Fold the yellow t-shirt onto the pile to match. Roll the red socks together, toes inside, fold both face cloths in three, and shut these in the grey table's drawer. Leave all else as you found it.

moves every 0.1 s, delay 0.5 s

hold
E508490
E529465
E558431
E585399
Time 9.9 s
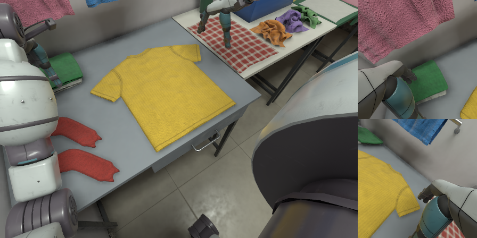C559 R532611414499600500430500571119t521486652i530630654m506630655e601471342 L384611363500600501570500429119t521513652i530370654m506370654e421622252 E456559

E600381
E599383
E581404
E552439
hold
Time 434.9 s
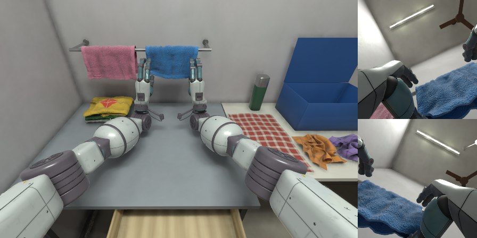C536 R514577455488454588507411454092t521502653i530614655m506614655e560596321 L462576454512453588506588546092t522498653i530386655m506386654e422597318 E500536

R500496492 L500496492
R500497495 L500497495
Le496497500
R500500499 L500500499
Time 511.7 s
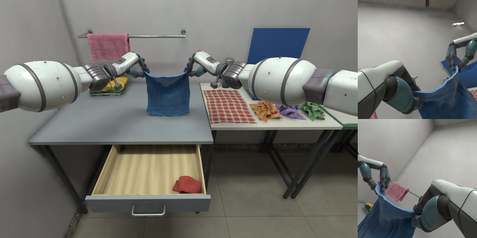C536 R509577456449562560460422547000t521545654i532562655m506560654e608547318 L457578455545562564464578449000t520456654i529439654m506440654e374547309 E500536

R499504495492518496500 L498501495492486503500
R500499496492518496500 L497500496492485503500
R498500495492517497500 L498501496492485503500
R497501495492516497500 L500501496492486503500
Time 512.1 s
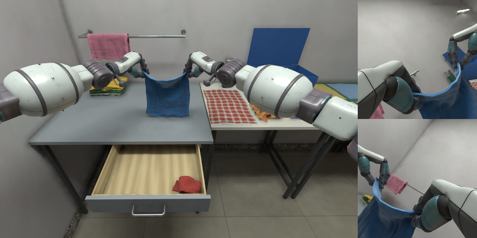C536 R508578454459568560461427556000t521545654i532562655m506560654e609568315 L458578454537568564466573441000t520456654i529439654m506440654e372558306 E500536

R497502497492514497500 L500502497492488503500
R497502498491511497500 L500502498491491503500
R497502500491508497500 L499502500491493502500
R498502501491506498500 L499502501491495502500
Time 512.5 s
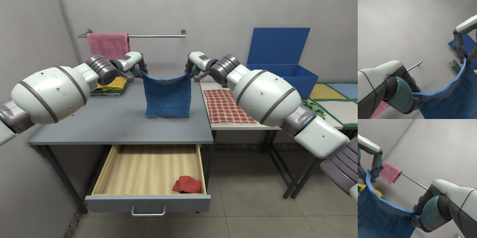C536 R510579452475576560471435571000t521545654i532562655m506560654e601584315 L456579452523576561475565428000t520456654i529439654m506440654e375572305 E500536

R499501501493503499500 L500502502493497502500
L500500501
R500500500 L501501500499500500500
hold
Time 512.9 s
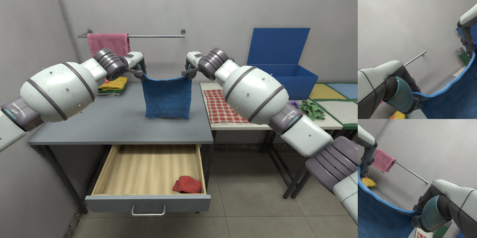C536 R510580451489583554484445582000t521545654i532562655m506560654e594585317 L455580450510583554485555418000t520457654i529439654m506440654e379573308 E500536

L500499500
hold
hold
hold
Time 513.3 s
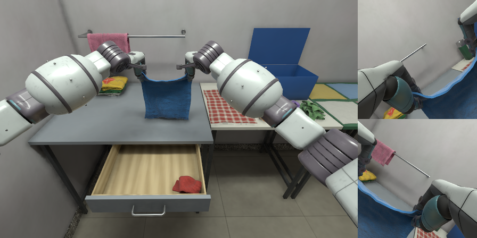C536 R510581451493588546488453588000t521545654i532562655m506560654e590582320 L454581451506588547488547413000t520457654i529439654m506440654e382570311 E500536

hold
hold
hold
hold
L500500499
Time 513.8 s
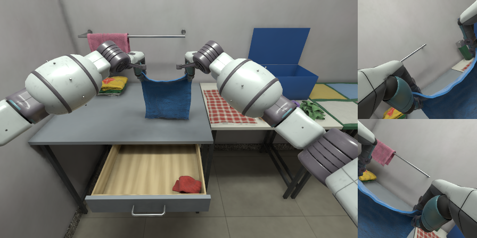C536 R510581451493588546487453587000t521545654i532562655m506560654e590582320 L454581451507588547488547413000t520457654i529439654m506440654e382570311 E500536

R501500496 L499500495
R501500491 L499500491
R501500487 L499501488
R501500487 L499501487
R501502487 L498502487
R501503487 L498502487
R501503486 L499503486
R502503485 L499503485
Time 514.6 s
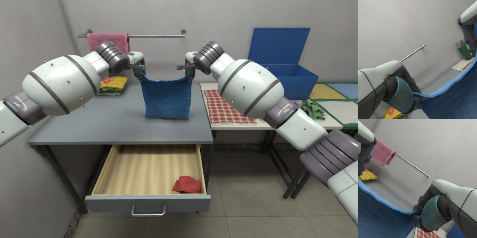C536 R510581448493588546487453587000t521545654i532562655m506560654e591582319 L454581448507588547488547413000t520457654i529439654m506440654e381570310 E500536

R501505485 L499505485499500500500
R501508486499500499500e509504494 L499508486
R500513486498500499500e508505494 L500513486498500500500
R501517486e508508493 L499517486
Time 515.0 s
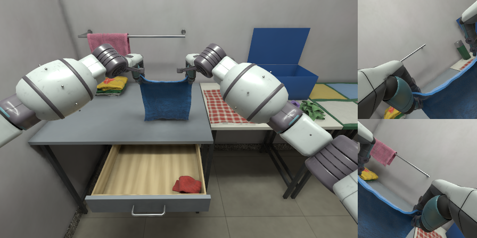C536 R511582443493588547487453587000t521545654i532562655m506560654e595585317 L454582443507588547488547413000t520457654i529439654m506440654e377572307 E500536

R500523485498500500500e507512491 L500522485498500501500
R500525484e508513490 L500525485
R500525483498500500500 L501525483498500500500
R500526482 L500527482498500500500
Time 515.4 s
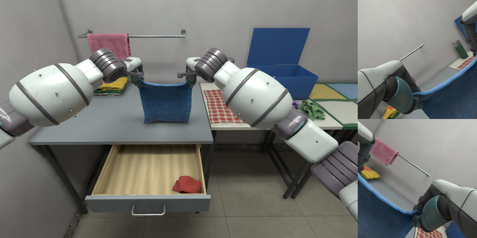C536 R511584437493588546487453588000t521545654i532562655m506560654e598587315 L453584437507588546488547412000t520457654i529439654m506440654e374574304 E500535

R500524482498500499500 L499523481498500500500
R499524480497500499500 L500524480e490506489
R500522480 L500522480498500500500e490505489
R500523479497500500500 L500522479497500501500
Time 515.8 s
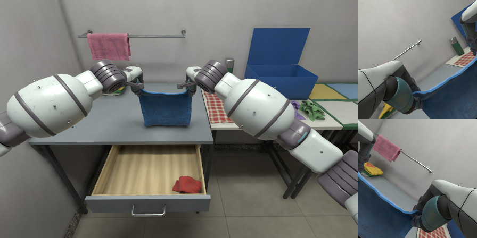C536 R511593431493589545487455588000t521545654i532562655m506560654e601592311 L453593431506589545488545412000t520457654i529439654m506440654e371577300 E500536

R501521479 L500521479497500500500
R500521479497500499500e508508490 L500521479497501500500
R500521480e508507490 L499522480497500500500
R500519482497500500500 L500519482498500501500
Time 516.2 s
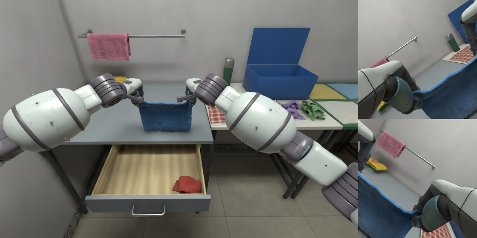C536 R511602423494591542487458590000t521545654i532562655m506560654e604597307 L453603423506590543488543411000t520457654i529439654m506440654e367582295 E500536

R500519482497500500500 L501519482498500501500
R500518484 L500518484497500501500
R500517484498500499500 L500517485497500500500
R500516486497500499500 L500515486497500500500
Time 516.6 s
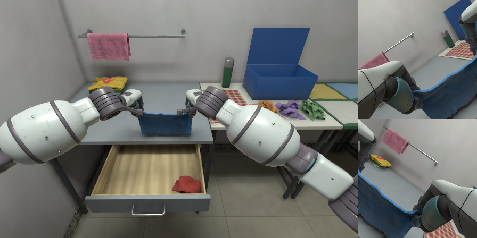C536 R511611415495592539487460591000t521545654i532562655m506560654e607602302 L453611414506592539487540409000t520457654i529439654m506440654e364585291 E500536

R500513487497500500500 L500513487
R500513488497500500500 L500513488498500500500
R501511489 L500512489498500500500
R500511490498500499500e504501496 L500510490498500501500e496499497
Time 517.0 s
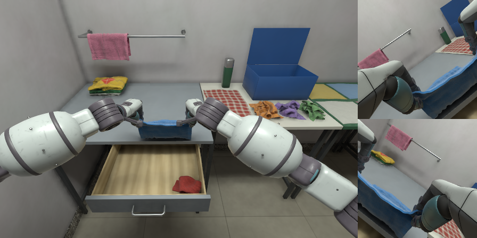C536 R511619408495593537487463592000t521545654i532562655m506560654e610606298 L453619407505593536487537408000t520457654i529439654m506440654e362588287 E500536

R500510491 L500510491498500501500
R500508492498500500500 L500509492498500500500
R500508492498500500500 L499509492498500500500
R500507493 L499507493
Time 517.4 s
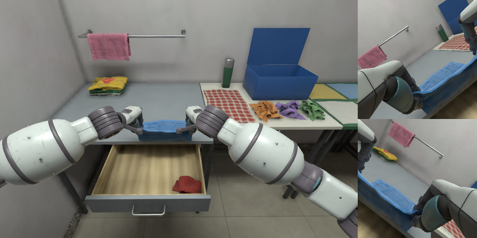C536 R511624402495594533487466593000t521545654i532562655m506560654e611608295 L454625402505594534488534407000t520457654i529439654m506440654e360590284 E500536

L500504495
R500502499 L500502498499500500500
hold
L500500501
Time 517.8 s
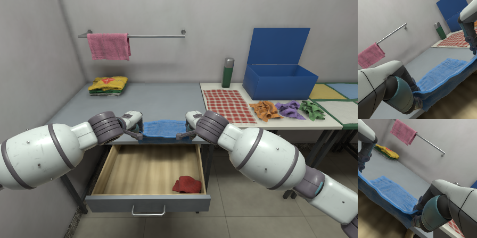C536 R511628398495595531487468594000t521545654i532562655m506560654e612609294 L454628399504595532487532406000t520457654i529439654m506440654e359590283 E500536

hold
hold
E502502
E511514
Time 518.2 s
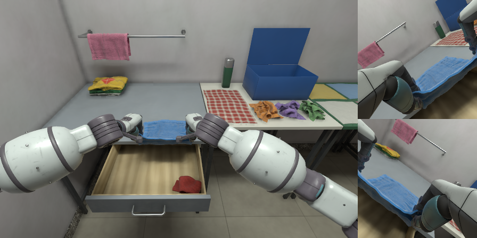C536 R511630397496595531487469594000t521545654i532562655m506560654e612610293 L453630397504595531487531406000t520457654i529439654m506440654e359590281 E500535

E523531
E531541
E526534
hold
hold
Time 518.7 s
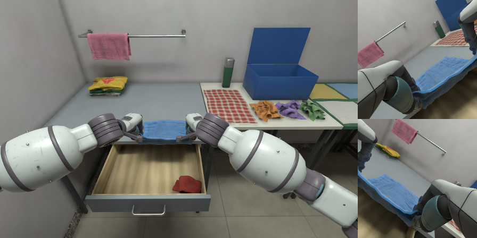C536 R512630397496595531487469594000t521545654i532562655m506560654e613610293 L454630397504595530487531406000t520457654i529439654m506440654e359590282 E500536

hold
hold
hold
hold
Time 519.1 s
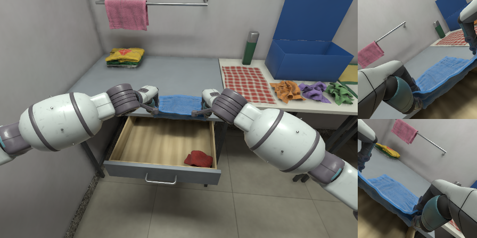C544 R529627396499595531497469595000t521545654i532562655m506560654e619607281 L472627402507595530477531408000t520457654i529439654m506440654e365588297 E506544

R500500501498500500500 L500500502499500500500
R501500503497500500500 L500500503498500501500
R501499506497500500500 L500499505497500501500
R501500506497500500500 L501500505496500501500
R501500506496500500500 L501500505496500501500
R501500507495500500500 L501500506496500501500
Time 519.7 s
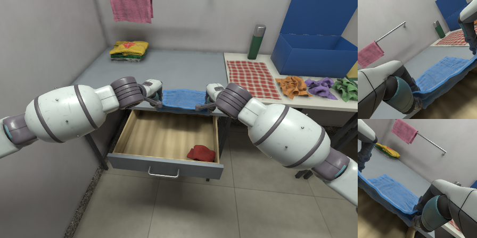C545 R531627395499595531498469595000t521545654i532562655m506560654e619607280 L474627402508595530476531408000t520457654i529439654m506440654e366587299 E507545

R501500509494500500500 L501499508495500502500
R501500510494500500500 L501500508494500502500
R502501511493500499500 L501501509493500502500
R502501511492500500500 L501501510493500502500
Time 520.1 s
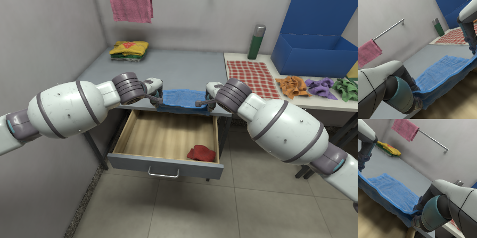C545 R531627397499596527498473596000t521545654i532562655m506560654e618606282 L474627404507597525476526407000t520457654i529439654m506440654e368586301 E507545

R502501511492500500500e492489515 L501502511492500502500
R502504512492500500500e491489514 L501504511492500502500e512492513
R501506512492500499500 L501506511492500502500
R501508512492500500500 L501507511492500502500
